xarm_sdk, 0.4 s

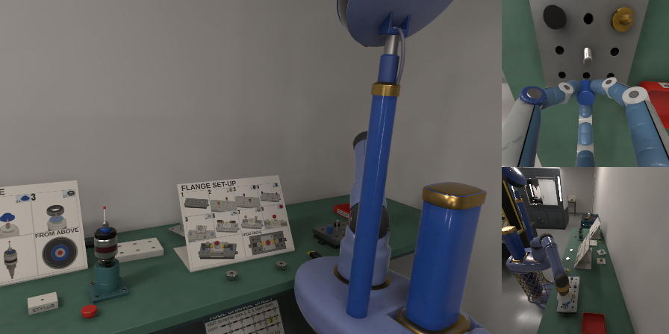R 430 -473 94, 0 0 -100, 88 -48 0, 15, tips 0 -15 146, 14 8 146, -14 9 146. Base. Camera -597 822 641, 82 -52 -23, -53 -85 5
arm.set_servo_cartesian([430.1, -472.9, 93.7, 179.9, 0.0, 61.4])
arm.set_gripper_position(91)
arm.move_thumb(0.0, -14.7, 145.8)
arm.move_index(13.5, 7.6, 146.2)
arm.move_middle(-14.2, 8.6, 145.6)
base.move(0.0, 0.0, 0.0)

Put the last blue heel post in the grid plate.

arm.set_servo_cartesian([431.2, -471.8, 86.4, 179.6, -0.6, 61.3])
arm.set_gripper_position(2)
arm.move_thumb(0.0, 4.4, 135.4)
arm.move_index(-12.0, -7.0, 128.2)
arm.move_middle(10.0, -5.1, 129.6)
base.move(0.0, -0.1, 0.0)
